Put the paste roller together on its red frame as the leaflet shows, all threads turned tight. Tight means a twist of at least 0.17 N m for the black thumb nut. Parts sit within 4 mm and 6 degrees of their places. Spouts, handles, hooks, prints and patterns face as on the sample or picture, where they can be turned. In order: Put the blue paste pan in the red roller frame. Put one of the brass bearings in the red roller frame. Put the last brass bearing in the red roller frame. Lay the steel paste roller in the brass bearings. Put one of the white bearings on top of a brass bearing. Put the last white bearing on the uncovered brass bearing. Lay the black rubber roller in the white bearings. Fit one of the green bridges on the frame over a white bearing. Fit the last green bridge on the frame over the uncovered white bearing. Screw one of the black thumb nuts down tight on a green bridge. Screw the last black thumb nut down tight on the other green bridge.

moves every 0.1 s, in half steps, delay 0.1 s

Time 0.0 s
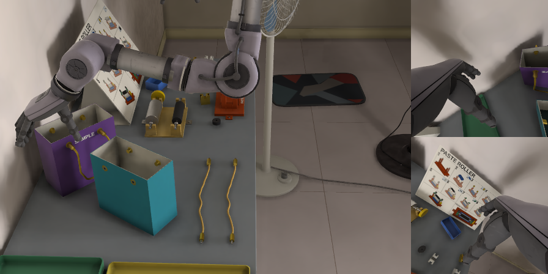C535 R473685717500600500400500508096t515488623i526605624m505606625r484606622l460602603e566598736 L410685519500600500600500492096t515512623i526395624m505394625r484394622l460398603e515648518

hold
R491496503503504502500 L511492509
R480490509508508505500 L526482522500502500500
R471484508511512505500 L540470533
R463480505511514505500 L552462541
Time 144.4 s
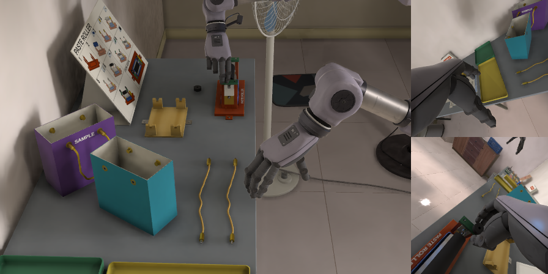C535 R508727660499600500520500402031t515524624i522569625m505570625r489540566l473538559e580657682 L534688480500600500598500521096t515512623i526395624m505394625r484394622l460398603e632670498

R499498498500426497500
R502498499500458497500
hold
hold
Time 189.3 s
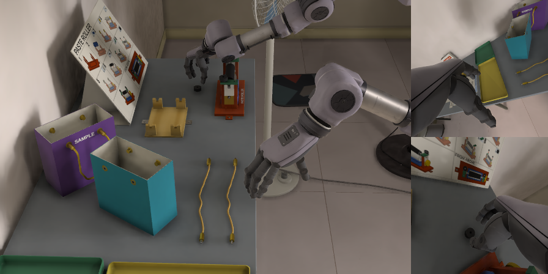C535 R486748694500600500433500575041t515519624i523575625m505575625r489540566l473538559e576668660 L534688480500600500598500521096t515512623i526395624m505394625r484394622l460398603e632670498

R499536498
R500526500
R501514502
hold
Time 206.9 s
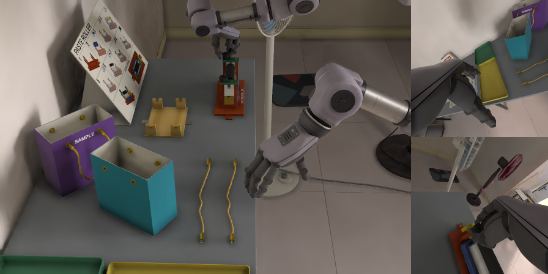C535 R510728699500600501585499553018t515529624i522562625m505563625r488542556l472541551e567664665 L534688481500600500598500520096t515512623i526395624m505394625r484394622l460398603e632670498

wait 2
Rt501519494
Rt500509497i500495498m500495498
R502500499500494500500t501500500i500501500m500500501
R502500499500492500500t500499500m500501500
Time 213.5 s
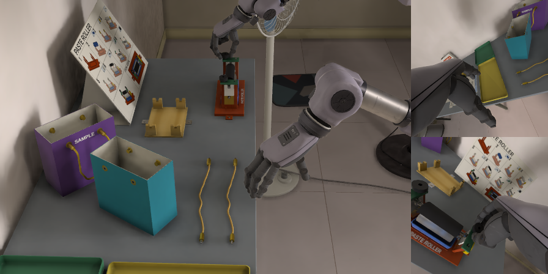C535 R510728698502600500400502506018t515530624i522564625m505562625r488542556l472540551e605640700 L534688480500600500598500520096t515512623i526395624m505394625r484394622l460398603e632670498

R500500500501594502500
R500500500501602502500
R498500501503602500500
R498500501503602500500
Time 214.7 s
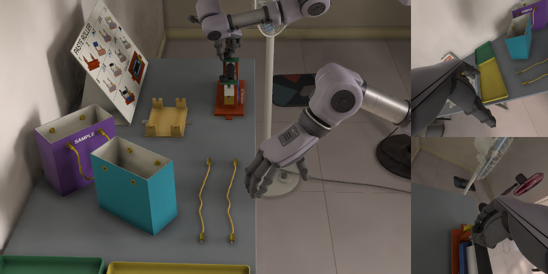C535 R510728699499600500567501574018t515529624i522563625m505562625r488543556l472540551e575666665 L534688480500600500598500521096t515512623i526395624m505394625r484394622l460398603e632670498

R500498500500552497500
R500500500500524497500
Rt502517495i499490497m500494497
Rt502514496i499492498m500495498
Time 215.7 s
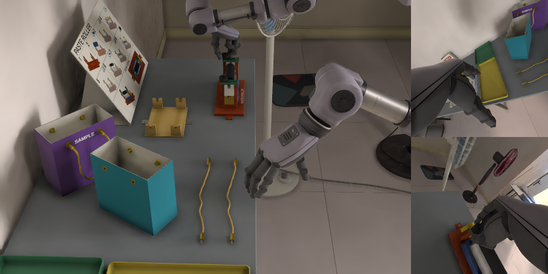C535 R510728699500600500586500551022t514527624i522564625m505563625r488543556l472540551e565663665 L534688480500600500598500520096t515512623i526395624m505394625r484394622l460398603e632670498

R500500500500484500500t500499500i500502500m500502500
R500500500500460500500t500496500i500504500m500505500
R500500500500426500500t500496500
R502502499500406500500t500498500
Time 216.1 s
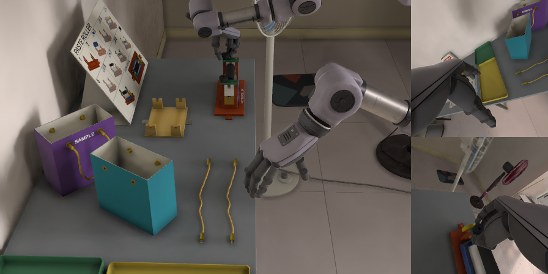C535 R510728699501600500572500570028t514524624i522567625m505567625r488543556l472540551e569664665 L534688480500600500598500520096t515512623i526395624m505394625r484394622l460398603e632670498

R502502499500398500500i500501500m500502500r500498505l500498504
R499500498500398500500t500501500i500501500r500499505l500499504
R500498500500396503500r500500506l500499504
R500500500500398503500r500499505l500499504
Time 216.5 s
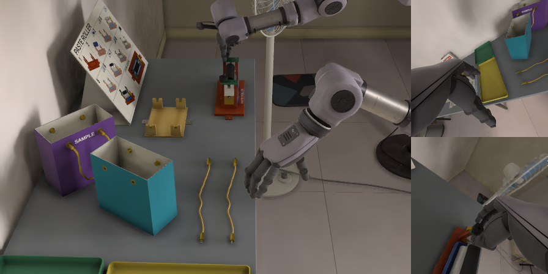C535 R510728699501600500504500600031t515523624i522569625m505569625r488541560l473539555e588667668 L534688480500600500598500520096t515512623i526395624m505394625r484394622l460398603e632670498

R500500500498396501500r500499505l500499504
R499498498498400501500r500499503l500499503
R500498500498398501500
R502500499497396500500
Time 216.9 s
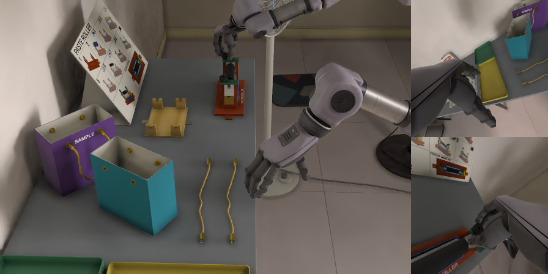C535 R510728698501600501433500574031t515524624i523570625m505569625r489540566l473538559e604658682 L534688480500600500598500520096t515512623i526395624m505394625r484394622l460398603e632670498

R500500500497398500500
R500498500497408503500
R500498503497426503500
R500500503497432500500
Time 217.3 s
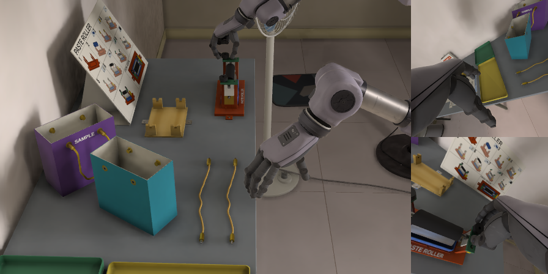C535 R511728698501600501401500512031t515524624i523570625m505569625r489540566l473538559e608644697 L534688480500600500598500520096t515512623i526395624m505394625r484394622l460398603e632670498

R498498501499438498500
R500498503500442500500
R501500502500444500500
R500500500499444498500
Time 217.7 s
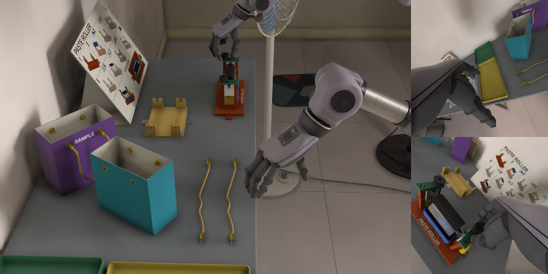C535 R511728699500600501406501466031t515524624i523570625m505569625r489540566l473538559e601634704 L534688480500600500598500520096t515512623i526395624m505394625r484394622l460398603e632670498

R498498501499438498500
R498496501499430498500
R499496498499424498500
R499498498499414498500
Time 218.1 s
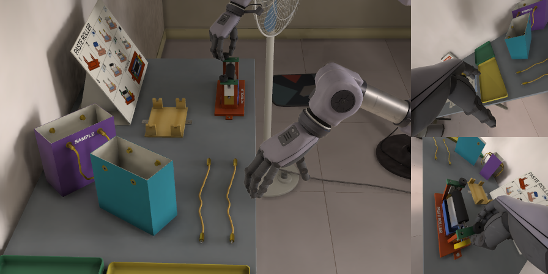C535 R511728699500600501432501426031t515524624i523570625m505569625r489540566l473538559e591632706 L534688480500600500598500520096t515512623i526395624m505394625r484394622l460398603e632670498

R500500500499402498500
R500500500499398498500
R500500500500396497500
R500500500502398496500
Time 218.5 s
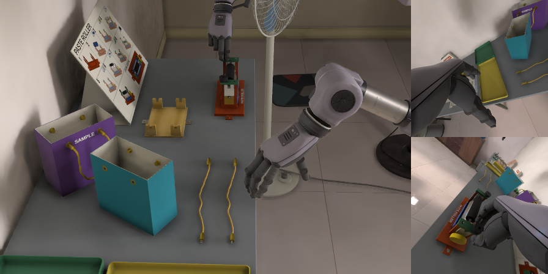C535 R511728699498600500498500400031t515524624i523570625m505569625r489540566l473538559e576642697 L534688480500600500598500521096t515512623i526395624m505394625r484394622l460398603e632670498

R502500499502400496500
R500500497502412496500
R502498499502428496500
R500498500502460496500
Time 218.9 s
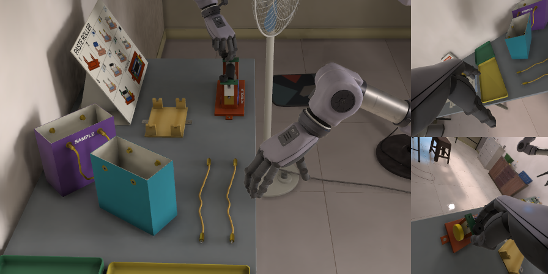C535 R510728699499600499563500422031t515524624i523570625m505569625r489540566l473538559e558649682 L534688480500600500598500521096t515512623i526395624m505394625r484394622l460398603e632670498

hold
R500500500503498497500
hold
hold
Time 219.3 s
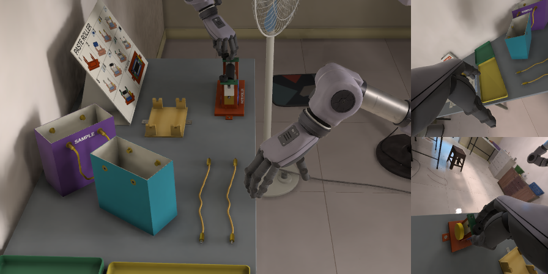C535 R511728699500600500571500430031t515524624i523570625m505569625r489540566l473538559e554649678 L534688480500600500598500520096t515512623i526395624m505394625r484394622l460398603e632670498

R501498502500502500500t500502500i500499500m500498500
Rt500505500i500495500m500495500
R501500502500504500500
R499500498500508500500t500504500i500495500m500495500
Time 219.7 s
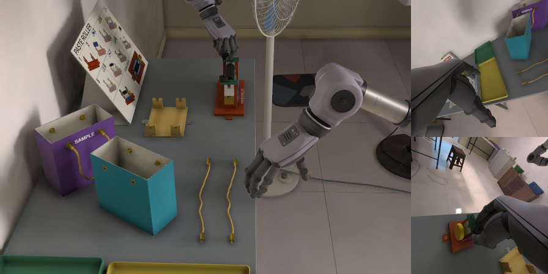C535 R511728699500600500570500429025t515527624i522567625m505566625r489540566l473538559e555649679 L534688480500600500598500520096t515512623i526395624m505394625r484394622l460398603e632670498

R500498500500512500500t500499500i500495500m500495500
R502498499500522500500t500501500i500499500m500499500
R500500500500554500500t501509498i500497499m500497498r500500499l500500499
R498500501501584502500t502519495i500494498m500494497r500500497l500500497
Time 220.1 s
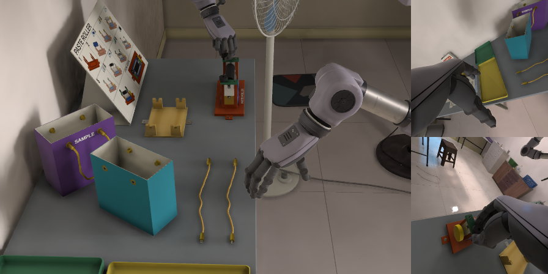C535 R511728698500600500558500419022t514526625i522564626m505564626r489540566l473538559e557649681 L534688480500600500598500520096t515512623i526395624m505394625r484394622l460398603e632670498

R501500502500598503500t503523493i499491497m500491496
R502500499498602501500t502520494i499489497m500490496r500500497l500500498
R502500499498604501500t503520493i499488496m500489495r500500497l500500498
R502500499498604501500m500489496l500500498
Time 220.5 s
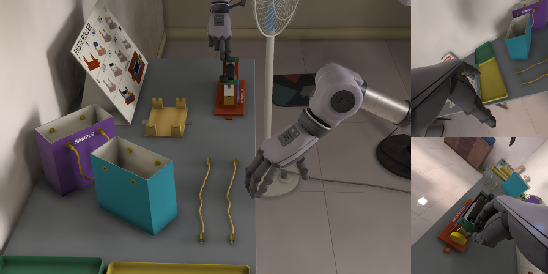C535 R511728699501600501489501401018t514530624i522564625m505563625r489540562l473538556e573644694 L534688480500600501598500520096t515512623i526395624m505394625r484394622l460398603e632670498

R500500500498602501500r500500497l500500498
R501500502500596503500
R501500502500584503500m500490496r500501497l500501498
R501500502500566503500
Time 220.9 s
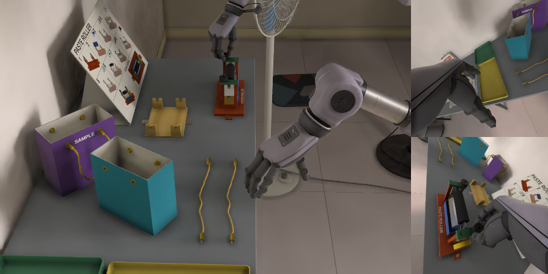C535 R511728699501600501425501433018t515530624i522564625m505563625r489540559l473538554e590632706 L534688480500600500598500520096t515512623i526395624m505394625r484394622l460398603e632670498

R500500500501560502500
R500500500501558502500r500501499l500501498
R500500500500556503500
R500500500500558503500
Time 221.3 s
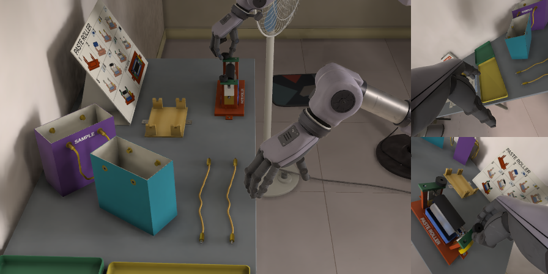C535 R511728698501600500404501473018t515530624i522564625m505563625r488542557l472539551e600633705 L534688480500600500598500520096t515512623i526395624m505394625r484394622l460398603e632670498

R500500500501560502500
R500500500503570500500
R500500500503584500500
R500500500501594502500
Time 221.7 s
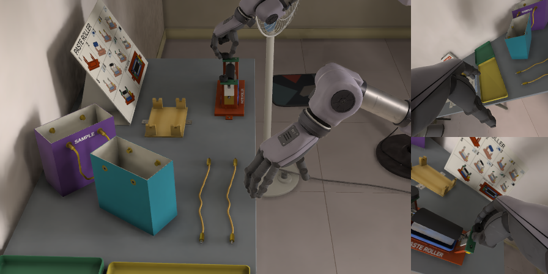C535 R510728698501600500403501522018t515530624i522564625m505563625r488542556l472539551e607642698 L534688480500600500598500521096t515512623i526395624m505394625r484394622l460398603e632670498

R498500501501598502500
R498500501503604500500
R498500501502604499500
R500500503502604499500
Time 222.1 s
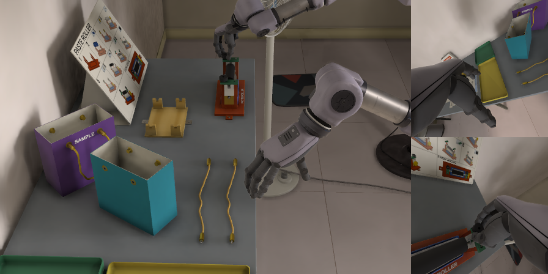C535 R510728698500600499443500582018t515530624i522564625m505563625r488542556l472539551e606656684 L534688480500600500598500521096t515512623i526395624m505394625r484394622l460398603e632670498

R501500502502604499500
R501500502503602497500
R501500502503604497500
R501500502500602497500
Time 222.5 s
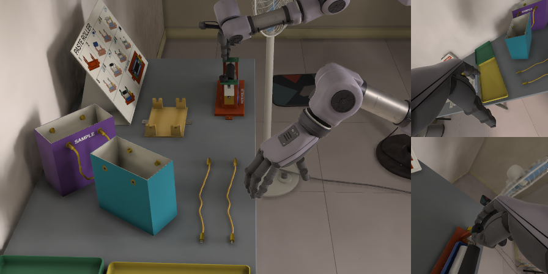C535 R510728699499600500517500599018t515530624i522564625m505562625r488542556l472539551e590666670 L534688480500600500598500521096t515512623i526395624m505394625r484394622l460398603e632670498

R501500502500602497500
R501498502500592497500
R501498502502578499500
R501498502502550499500
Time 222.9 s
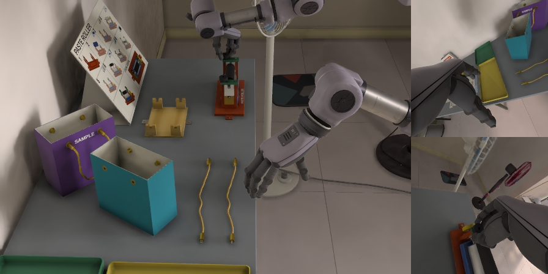C535 R510728699500600500578500563018t515530624i522564625m505562625r488542556l472539551e570665665 L534688480500600500598500520096t515512623i526395624m505394625r484394622l460398603e632670498

R500498500500522500500
hold
hold
Rt501520494m500492497r500501499l500501500
R501500502499498498500t500510498i500495499m500496499
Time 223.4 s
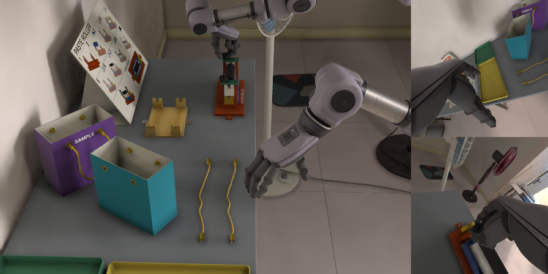C535 R510728699500600500587500549018t515529624i522564625m505562625r488542556l472540551e565663665 L534688480500600500598500520096t515512623i526395624m505394625r484394622l460398603e632670498

R501500502499496498500t501500500i500501500m500499500r500499500l500499500
R500500500500494500500t501500500m500501500r500499501l500499500
R502500499500494500500t501500500i500501500
R500500500500488500500t500500499i500501500m500501500
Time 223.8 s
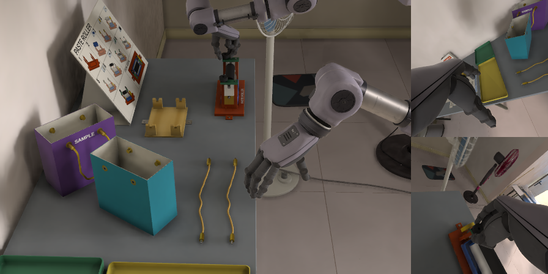C535 R510728699500600500585500552022t515527625i522565625m505563625r488542556l472539551e565663665 L534688480500600500598500520096t515512623i526395624m505394625r484394622l460398603e632670498

R500500500500478500500t500499500i500502500m500502500
R500500500500448500500t500496500i500504500m500505500
R500500500500416500500m500505499
R502502499501402502500t500498500i500501500
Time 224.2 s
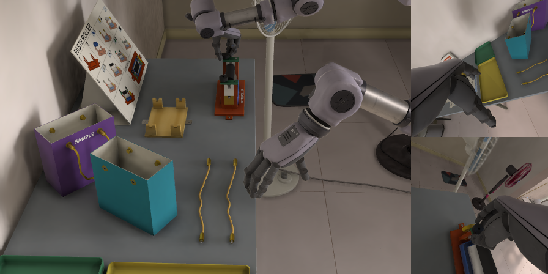C535 R510728699500600500566500575028t515525624i522568625m505567625r488542557l472539551e570665665 L534688480500600500598500520096t515512623i526395624m505394625r484394622l460398603e632670498

R500502500501400502500i500501500m500502500r500499504l500499504
R500500500500398500500r500498506
R500498500500398500500r500498506l500499505
R500500500498398501500r500499505l500499505
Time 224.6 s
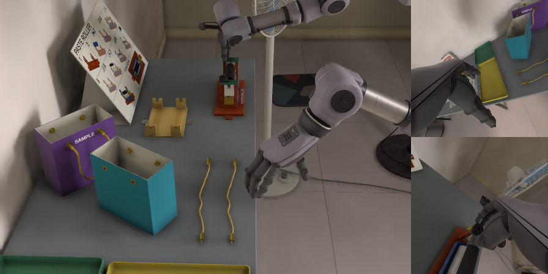C535 R510728699501600500497500600031t515524624i522569625m505570625r489540561l473538554e590666669 L534688480500600500598500520096t515512623i526395624m505394625r484394622l460398603e632670498

R502500499498396501500
R500500500498396501500r500500502l500500503
R500500500498400501500
R499498498497400503500
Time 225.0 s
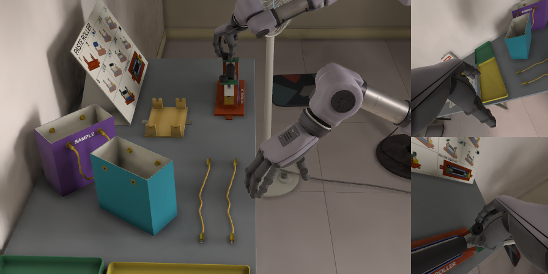C535 R510728699501600501427500569031t515524624i523570625m505570625r489540565l473538559e605657684 L534688480500600500598500520096t515512623i526395624m505394625r484394622l460398603e632670498

R500498500496402501500
R501498502497416500500
R498498501498428501500
R498500501498436501500
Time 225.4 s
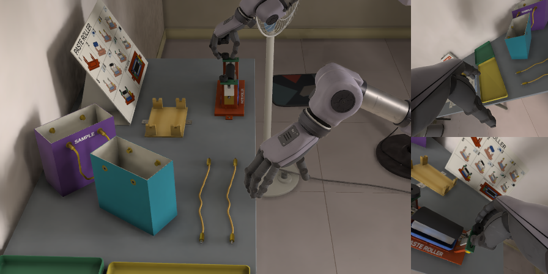C535 R511728698501600501400501507031t515524624i523570625m505570625r489540565l473538560e607643698 L534688481500600500598500520096t515512623i526395624m505394625r484394622l460398603e632670498

R500500503497438500500
R501500504499442498500
R501500502500444500500
R500500500500442500500
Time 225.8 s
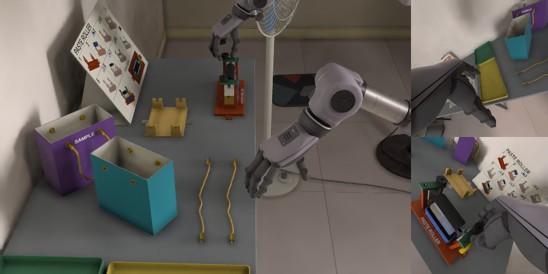C535 R511728699500600501407500463031t515524624i523570625m505570625r489540565l473538560e600634705 L534688480500600500598500520096t515512623i526395624m505394625r484394622l460398603e632670498

R500498500500434497500
R497496500499428498500
R499496498499422498500
R502500499499410498500
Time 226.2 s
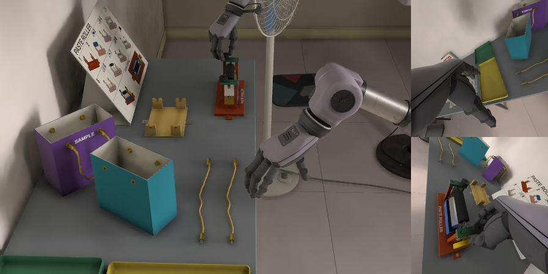C535 R511728699500600501436501423031t515524624i523570625m505570625r489540565l473538560e590632706 L534688480500600500598500520096t515512623i526395624m505394625r484394622l460398603e632670498

R500500500499400498500
R499500498500398497500
R500500500500396497500
R502500499502398496500
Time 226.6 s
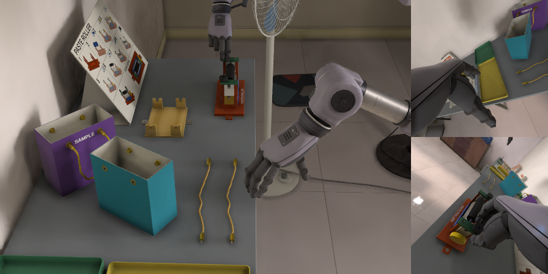C535 R510728699498600500505500400031t515524624i523570625m505570625r489540565l473538560e574643695 L534688480500600500598500521096t515512623i526395624m505394625r484394622l460398603e632670498

R502498499502404496500
R500498500502416496500
R500498500502442496500
R502500499502472496500
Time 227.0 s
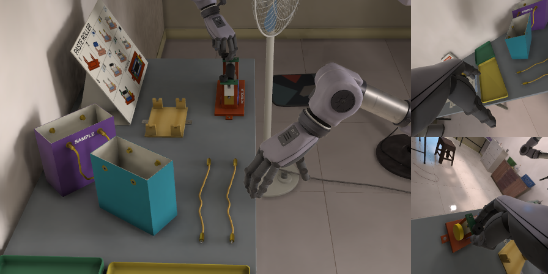C535 R510728699499600499565500424031t515524624i523570625m505570625r489540565l473538560e557649681 L534688480500600500598500521096t515512623i526395624m505394625r484394622l460398603e632670498

hold
hold
hold
R500498500503502500500t500503500i500497500m500497500
